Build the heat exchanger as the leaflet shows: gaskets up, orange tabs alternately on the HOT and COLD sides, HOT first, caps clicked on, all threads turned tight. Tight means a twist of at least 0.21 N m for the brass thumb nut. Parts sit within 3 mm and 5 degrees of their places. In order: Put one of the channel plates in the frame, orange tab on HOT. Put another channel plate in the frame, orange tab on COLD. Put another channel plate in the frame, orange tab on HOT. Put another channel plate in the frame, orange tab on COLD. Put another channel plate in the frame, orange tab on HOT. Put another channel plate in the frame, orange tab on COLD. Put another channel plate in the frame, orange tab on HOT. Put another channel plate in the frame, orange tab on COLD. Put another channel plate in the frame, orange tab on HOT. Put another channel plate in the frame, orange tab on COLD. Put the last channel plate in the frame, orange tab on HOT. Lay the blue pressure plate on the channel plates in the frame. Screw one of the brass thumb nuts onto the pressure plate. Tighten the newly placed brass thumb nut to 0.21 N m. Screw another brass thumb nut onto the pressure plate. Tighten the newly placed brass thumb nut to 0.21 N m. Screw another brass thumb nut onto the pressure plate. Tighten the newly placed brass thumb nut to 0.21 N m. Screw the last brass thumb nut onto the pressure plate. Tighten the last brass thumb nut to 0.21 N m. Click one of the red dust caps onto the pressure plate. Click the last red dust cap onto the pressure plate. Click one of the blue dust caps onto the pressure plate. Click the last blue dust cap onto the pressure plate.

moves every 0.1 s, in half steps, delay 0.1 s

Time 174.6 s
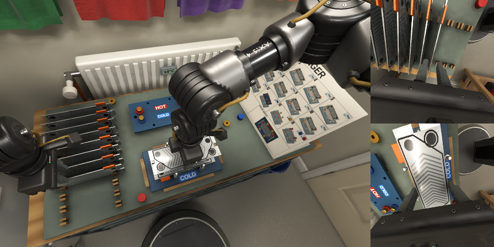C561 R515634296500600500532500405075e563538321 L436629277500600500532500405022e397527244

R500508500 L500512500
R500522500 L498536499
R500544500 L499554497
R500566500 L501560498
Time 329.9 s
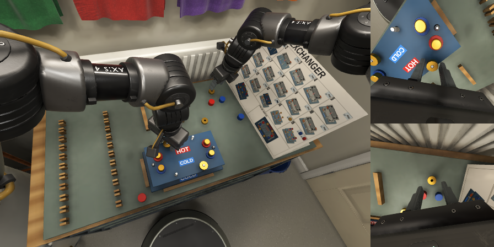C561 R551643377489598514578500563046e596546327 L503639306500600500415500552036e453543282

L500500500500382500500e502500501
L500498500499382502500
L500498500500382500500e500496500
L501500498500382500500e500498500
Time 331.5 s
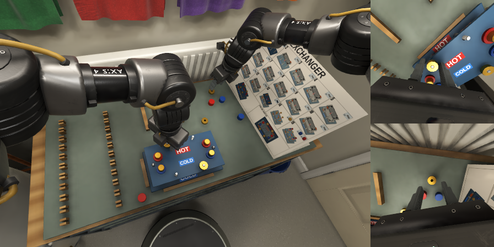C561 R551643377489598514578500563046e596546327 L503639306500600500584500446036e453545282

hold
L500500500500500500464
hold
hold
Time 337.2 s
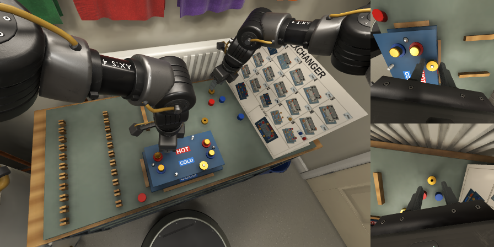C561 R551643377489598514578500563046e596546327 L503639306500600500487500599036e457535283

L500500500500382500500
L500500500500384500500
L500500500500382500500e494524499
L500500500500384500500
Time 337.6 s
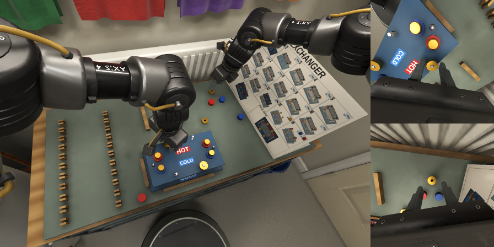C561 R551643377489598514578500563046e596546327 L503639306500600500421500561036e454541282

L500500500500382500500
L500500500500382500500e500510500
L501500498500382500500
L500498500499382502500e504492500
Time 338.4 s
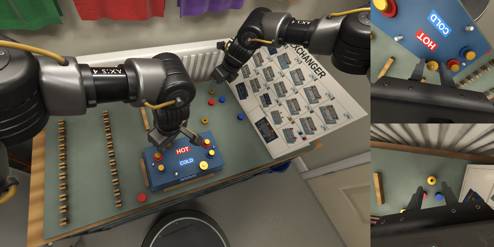C561 R551643377489598514578500563046e595546327 L503639306500600500439500421036e453545282

L500498500500384500500e502500501
L500498500500384500500e500490500
L500498500500406500500e502492501
L499502497500448500500
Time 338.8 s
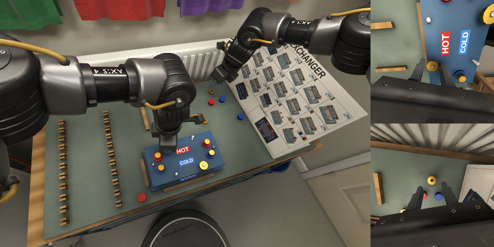C561 R551642377489598514578500563046e596546327 L503639306500600500512500401036e453545282

hold
L500500500500498500500
L500500500500500500464
hold
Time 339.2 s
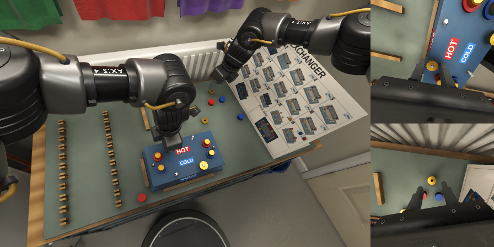C561 R551643377489598514578500563046e596546327 L503639306500600500535500406036e453544282

hold
hold
hold
hold
L500500500500524500500
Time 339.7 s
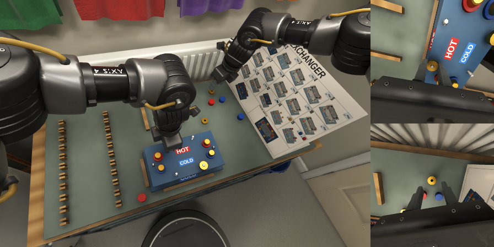C561 R551643377489598514578500563046e596546327 L503639306500600500535500406025e453544282

L500500500500564500500
L500500500500600500500
L500500500500614500500e512466504
L500500500500616500500
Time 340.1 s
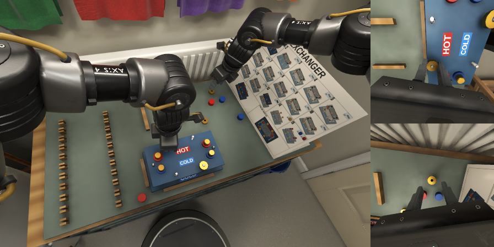C561 R551643377489598514578500563046e596546327 L503639306500600500499500400025e454542282

L500500500500616500500
L500500500500618500500
L500500500500618500500
L500500500500618500500e523466503
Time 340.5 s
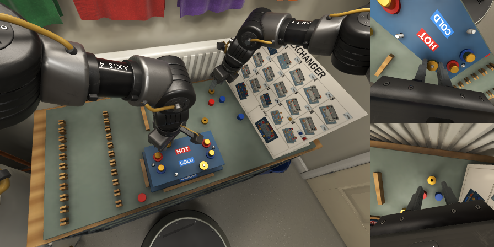C561 R551643377489598514578500563046e595546327 L503639306500600500429500429025e456536283

L500500500500616500500
L500500500500616500500
L500500500500618500500e506488501
L500500500500618500500e502500501
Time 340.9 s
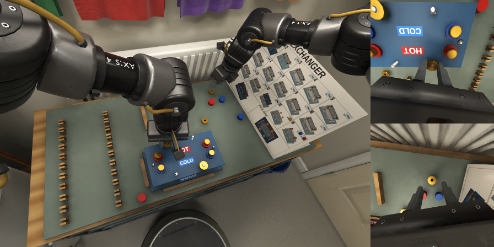C561 R551643377489598514578500563046e596546327 L503639306500600500400500499025e460530283

L500500500500618500500e500506500
L500500500500616500500e500504500
L500500500500616500500e500500500
L500500500500616500500e500502500
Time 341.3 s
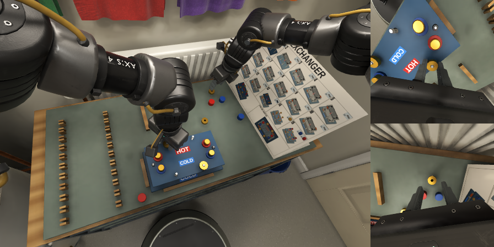C561 R551643377489598514578500563046e596546327 L503639306500600500429500571025e460530284

L500500500500618500500e500500500
L500500500500618500500e500498500
L500500500500618500500e496500500
L500500500500616500500
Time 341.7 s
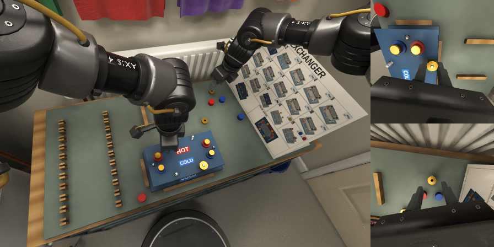C561 R551643377489598514578500563046e596546327 L503639306500600500499500600025e461530284

L500500500500618500500
L500500500500598500500
L500500500500556500500
hold
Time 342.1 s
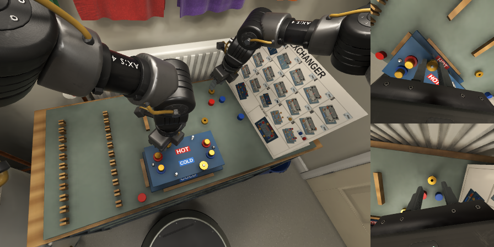C561 R551643377489598514578500563046e596546327 L503639306500600500566500575028e463528284

hold
hold
hold
hold
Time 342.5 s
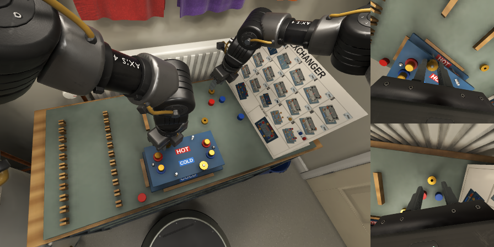C561 R551643377489598514578500563046e596546327 L503639306500600500572500569027e463527284

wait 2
R496528503
R495554506
R492564507
R494550508
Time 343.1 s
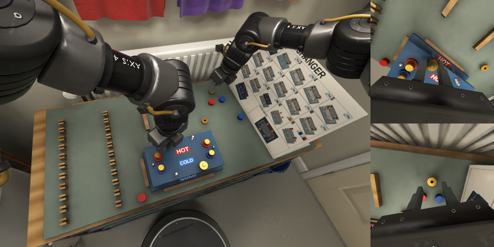C561 R550647377489598514578500563046e593550326 L503639306500600500572500569027e463527284

R496536504
R499526502
hold
hold
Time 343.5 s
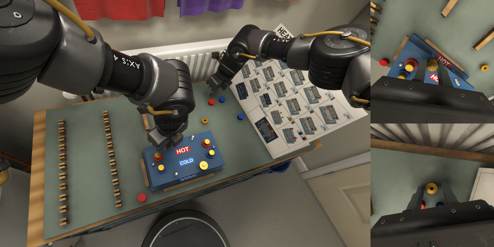C561 R550655379489598514578500563046e588556325 L503639306500600500572500569027e463527284

R500500500
R500500500500500500460 L499500502500500500510
R500500500500500500460 L499500502500500500509
R500500500500500500460
R500500500500500500466
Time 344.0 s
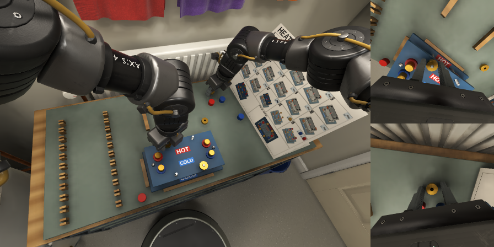C561 R549656379489598514578500563035e588557325 L503639306500600500572500569037e463527284

hold
L501500498
R496482494500498500500 L501480498
R491450482500494500500e526452511 L499444497
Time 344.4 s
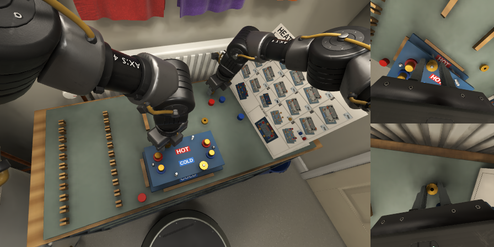C561 R549656378489598514578500563027e588557325 L503639306500600500572500569036e463527284

R482424460500484500500e542428515 L477428493500498500500
R474418431500472500500 L437444479500494500500
R467426409500464500500 L400474467500490500510
R460428406498462499500 L384490464500490500500
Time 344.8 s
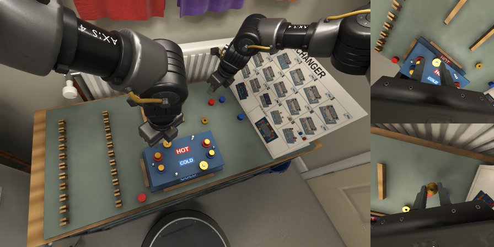C561 R546643369487598513569499572027e595546327 L496628304500600500571500571036e457518282

R458436402498460499500 L383496465500490500500
R457444400497460501500 L385496466498490499500e390500456
R460460392497460501500e499464497 L387494465498490499500e383512447
R459472390498460499500e485472499 L388494464500490500500e390512442
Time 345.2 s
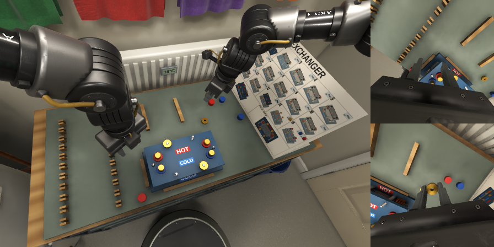C561 R538631351485598509548500588027e601536327 L473627297500600500565500576046e437515275

R455486385500460500500e472484497 L386496464500490500500e396516436
R453498384500460500500 L384496464500490500500e405514432
R454502387498462499500 L409496472500492500500
R457504386498462499500 L452498485
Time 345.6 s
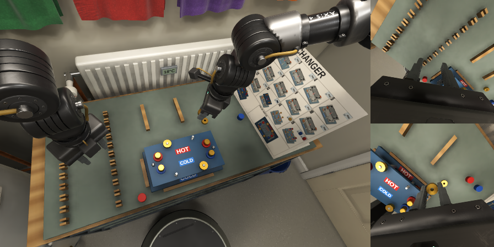C561 R529629329483598505523499597027e597532327 L451626291501600500560500580046e415518262

R457504386497462501500 L487500495499498502500
R459504387499460502500
R459502387500460500500e425504489 L504498502
R457502386500462500500e416502484
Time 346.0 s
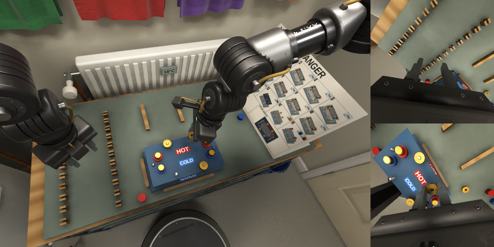C561 R521630307482598500498500600027e586534327 L448626290500600500559500581046e411518258

R455502385500462500500e412504480
R455502385500462500500e408504474
R467502407498468499500e424510477
R482500451e458504485
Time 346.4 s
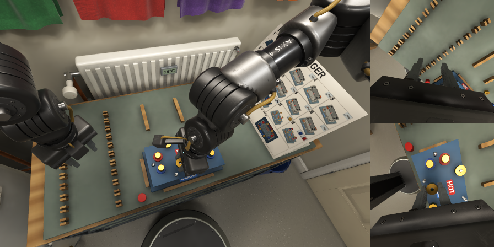C561 R512630285483599496472500596027e569534323 L447626289500600500559500581046e411518258

hold
R502500501499500502500
hold
hold
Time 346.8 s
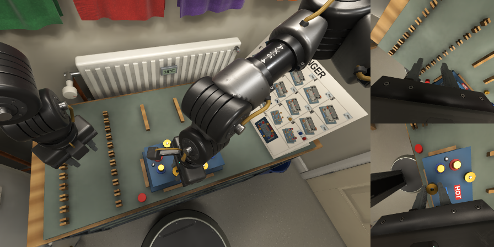C561 R511630282484598494468500595027e563535321 L448626290500600500559500581046e411518258

R500512500
R500524500
R502526501
R501520503
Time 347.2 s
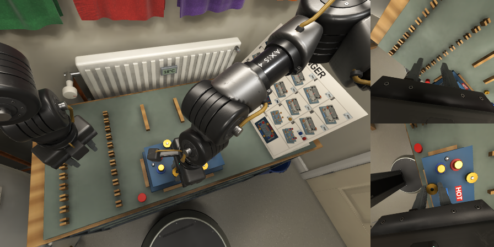C561 R511633281483598494468500595027e564537321 L447626289500600500559500581046e411518258

R502514501
R500512500
R500510500
R500510500
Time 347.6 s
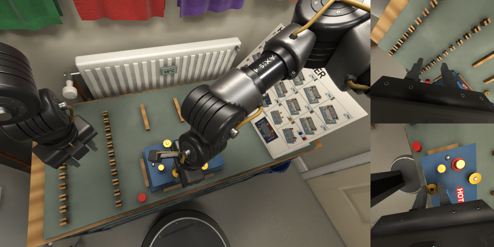C561 R511636282483598494468500595027e564540321 L448626290500600500559500581046e411518258

R500510500
R500510500
hold
hold
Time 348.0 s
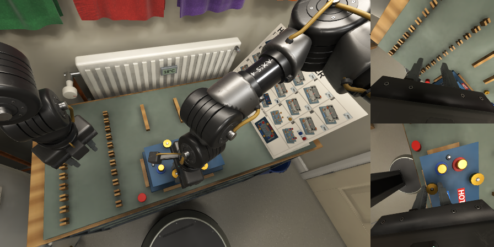C561 R511638282483598494468500595027e564542321 L448626290500600500559500581046e411518258

hold
R499504502500500500510
R499504502500500500509
hold
hold
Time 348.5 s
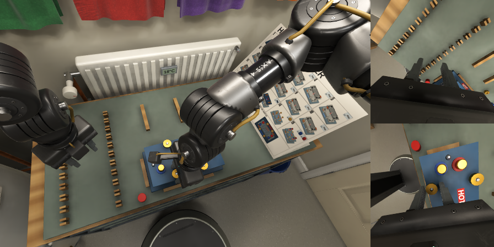C561 R511638282484598494468500595037e564542321 L448626290500600500559500581046e411518258

R501498498501500498500
R503498499505500491500
R503498499506500483500
R500498500507500477500
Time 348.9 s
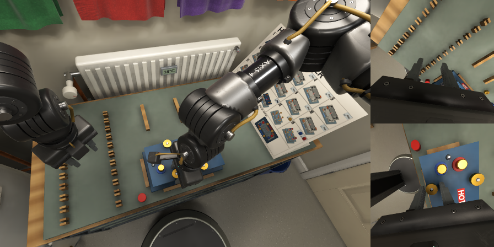C561 R511638282485599495468500595036e562542320 L448626290500600500559500581046e411518258

R498498499510494476500
R500498500508454484500
R502500501504410493500e471474486
R502500501500382500500
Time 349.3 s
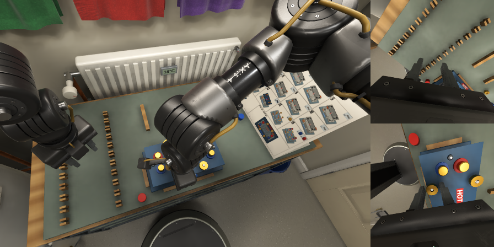C561 R511638282500600500459500591036e551538316 L447626290500600500559500581046e411518258

R502500501500376500500
R500500500500374500500e489474495
R500500500500374500500
R498500499499376502500
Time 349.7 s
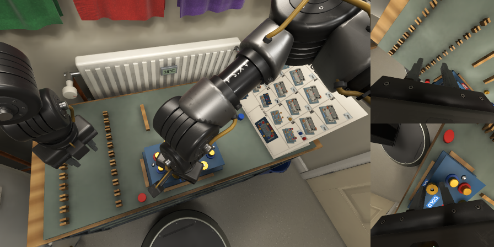C561 R511638282500600500406500533036e549533314 L448626290500600500559500581046e411518258

R501500498499376502500e500492500
R502500501500376500500
R502500501500374500500e498494499
R500500500500374500500e500504500
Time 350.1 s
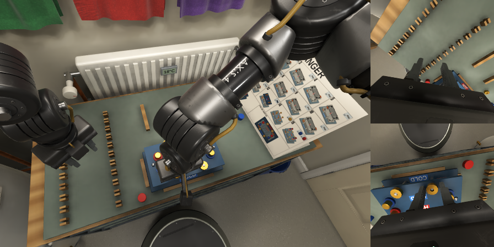C561 R511638282500600500412500453036e548531313 L448626290500600500559500581046e411518258

R498500499499376502500
R498500499499374502500e502502501
R502500501502374501500e500502500
R501500498502376501500
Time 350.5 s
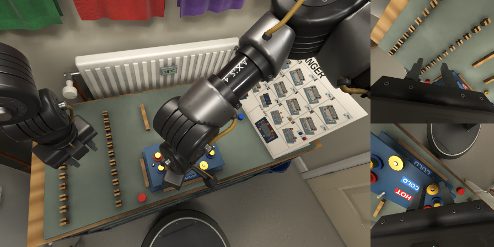C561 R511638282500600500477500403036e547530313 L447626290500600500559500581046e411518258

R501500498500376500500e502508501
R500498500500374500500
R500500500500374500500
R501498503500374500500e500496500
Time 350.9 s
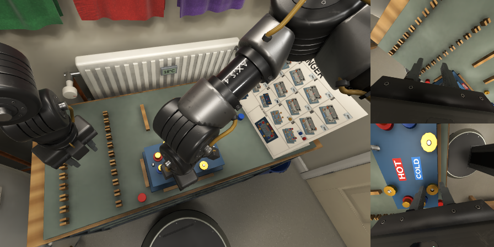C561 R511638282500600500556500417036e548531313 L448626289500600500559500581046e411518258

R501500498500380500500
R500500500500420500500e502506501
R500500500500464500500
R500500500
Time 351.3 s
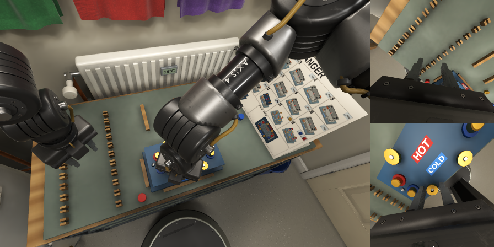C561 R511638282500600500597500477036e547530313 L448626290500600500559500581046e411518258

R500498500500500500464
hold
hold
R500500500
